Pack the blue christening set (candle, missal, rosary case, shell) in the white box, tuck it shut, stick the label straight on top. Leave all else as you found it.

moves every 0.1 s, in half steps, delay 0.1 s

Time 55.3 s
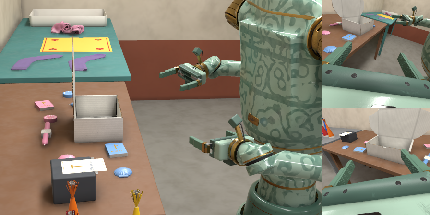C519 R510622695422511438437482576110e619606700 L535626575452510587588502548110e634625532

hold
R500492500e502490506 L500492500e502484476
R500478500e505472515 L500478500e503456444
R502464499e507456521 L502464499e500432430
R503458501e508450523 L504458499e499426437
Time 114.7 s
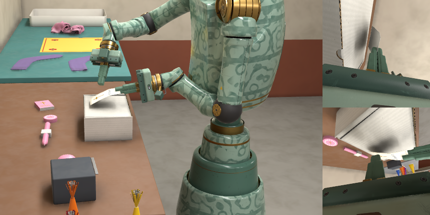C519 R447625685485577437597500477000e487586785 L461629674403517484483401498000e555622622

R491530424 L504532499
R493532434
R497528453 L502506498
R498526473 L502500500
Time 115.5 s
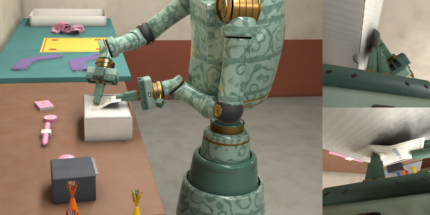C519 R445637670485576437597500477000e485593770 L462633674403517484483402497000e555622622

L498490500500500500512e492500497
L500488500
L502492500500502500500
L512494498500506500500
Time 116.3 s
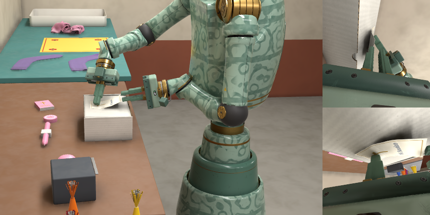C519 R445637670485576437597500477000e485593770 L469630669402519499481402500012e559619607

R500508500 L525492415499530492540e505440353
R504492501 L516488405499530490540e498420352
R512476502 L512486403498528488540e498402360
R534474505 L506480404496518483512e497398384
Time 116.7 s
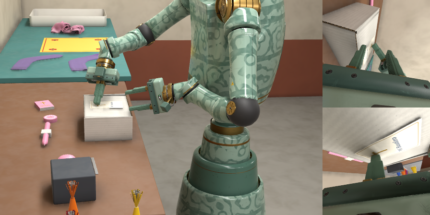C519 R446635670485577437597500477000e485593771 L473627650406526520474404506057e560604576

R551490508 L500476401495510479500e494394402
R542512506 L496476406493506477500e494394420
R522524503 L493476412493504479500
R506524501 L492480430494502483500
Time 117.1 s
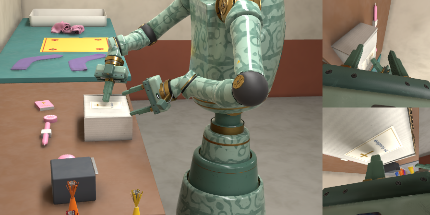C519 R454636672485577437597500477000e488594774 L473622630412542524460409511060e559581558

R502518500 L495486451498502488500
L498492475499502494500
R502506502 L499498492
R504492503
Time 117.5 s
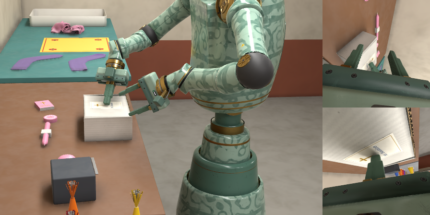C519 R454637672485576437597500477000e489595774 L473620624415547525455412513060e559573554

R512476504 L500500500
R534474505
R553488508
R544510506
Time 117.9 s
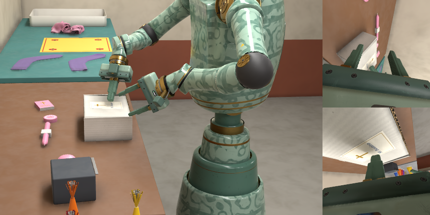C519 R461633673485577437597500477000e490595776 L473620624415547525455412513060e559572554

R524524503
R508526501
R502518500
R500508500
